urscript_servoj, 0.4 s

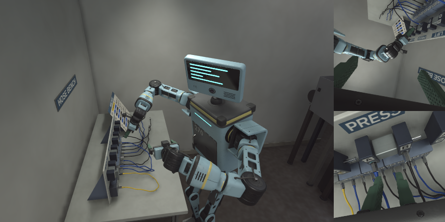R joints 118 60 -117 114 -117 71 -96, 505 -349 231, 47 -19 -86, -40 -92 -1, 25. L joints 104 52 -81 98 -26 60 -63, 437 107 451, -15 -93 -33, 99 -15 0, 110. Torso joints 508. Base. Camera 761 833 1085, -38 -78 -49, -90 44 1
servoj([2.0641, 1.0411, -2.0343, 1.9917, -2.0424, 1.2316, -1.6672]) # right
rq_move(198) # right
servoj([1.8143, 0.9130, -1.4059, 1.7124, -0.4563, 1.0532, -1.1015]) # left
rq_move(1) # left
set_torso([0.508])
set_base([0.000, 0.000, 0.0000])

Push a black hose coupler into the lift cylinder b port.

servoj([2.0957, 1.3068, -2.0414, 2.1446, -2.0986, 1.4106, -1.4988]) # right
